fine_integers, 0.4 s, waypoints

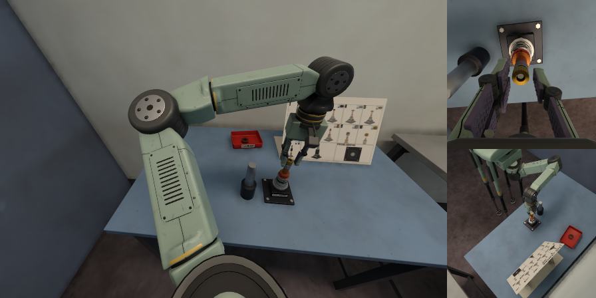R 595 -179 988, 0 1 -100, -11 -99 -1, 31. Base. Camera 240 7 1328, 75 7 -66, 9 -100 0
59530,-17857,98831,-31303,1705,-35,3050,0,0,0

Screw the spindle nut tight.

59585,-17837,98825,-28451,-13249,-21,3054,0,0,0
